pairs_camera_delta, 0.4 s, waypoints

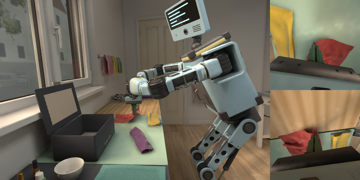R 23 129 1350, 5 100 0, 100 -5 -4, 2. L -4 166 1158, 6 99 14, -99 4 13, 2. Base. Camera 389, -5 -99 -14

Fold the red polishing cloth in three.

R: position x=-3 y=-50 z=-20 rotation rx=+0.5 ry=+0.5 rz=-0.5 grip=-2 | L: position x=+1 y=-55 z=-21 rotation rx=+0.8 ry=-1.0 rz=-0.6 grip=-2 | base forward=+0 left=+0 turn_left=+0.0
